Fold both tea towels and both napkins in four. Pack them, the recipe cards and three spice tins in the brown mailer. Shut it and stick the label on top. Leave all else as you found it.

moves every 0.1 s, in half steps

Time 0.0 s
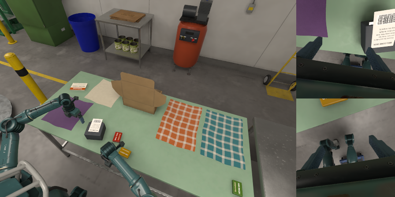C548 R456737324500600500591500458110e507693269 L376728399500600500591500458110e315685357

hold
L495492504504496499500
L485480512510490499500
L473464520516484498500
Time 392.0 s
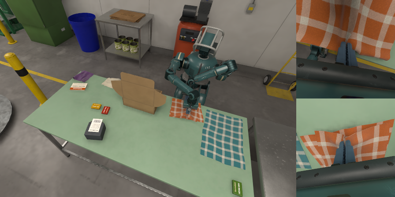C548 R590748432500600500401500515003e553699497 L595759472495598480403500522003e659661477

R526500519 L500520500
R524510521
R519522519
R514530514
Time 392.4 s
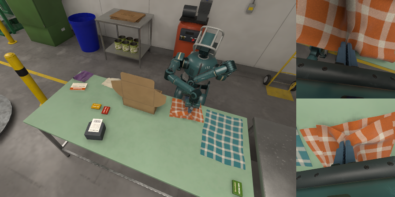C548 R595751435500600500401500515003e552699498 L595760472495598480403500522003e658662477

R508534510
R504532505
R503526503
R501520502
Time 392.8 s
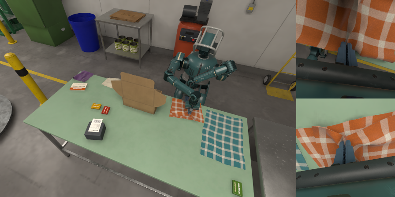C548 R596757437500600500401500515003e551702497 L595760472495598480403500522003e658662476

R500510500
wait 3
R500500500500500500540
R500500500500500500540
R500500500500500500540
R500500500500500500540
R500500500500500500540
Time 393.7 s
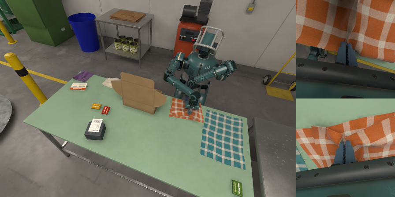C548 R595758437500600500401500515003e551703497 L595760472495598480403500522003e658662476

R500500500500500500540
R500500500500500500539
hold
hold
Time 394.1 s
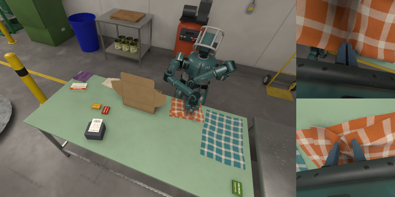C548 R595758437500600500401500516036e551703497 L595760472495598480403500522003e658662476

hold
hold
hold
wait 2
R499484498
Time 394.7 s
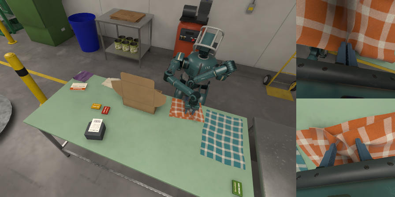C548 R595758437500600500401500516048e551703497 L595760472495598480403500522003e658662476

R499468498
R496462495
R492468490502502499500
R486480477506506498500
